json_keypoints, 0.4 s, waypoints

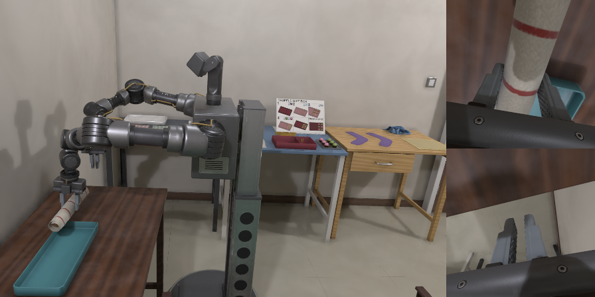R 621 -219 892, 0 0 -100, 100 -4 0, 12. L 618 155 867, 8 -1 -100, -100 4 -8, 43. Base. Camera 120 1446 1584, -8 -94 -33, -100 6 6
{"right": {"points": [621.2, -218.8, 1012.4, 605.0, -218.6, 892.4, 637.1, -219.8, 892.4]}, "left": {"points": [608.6, 156.3, 986.7, 586.4, 156.6, 864.7, 649.0, 154.2, 869.4]}, "base": [0.0, 0.0, 0.000]}

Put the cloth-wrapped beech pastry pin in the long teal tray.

{"right": {"points": [621.3, -218.8, 1012.3, 605.1, -218.6, 892.4, 637.2, -219.8, 892.3]}, "left": {"points": [582.2, 309.5, 980.3, 561.6, 310.0, 859.9, 607.3, 309.0, 860.8]}}
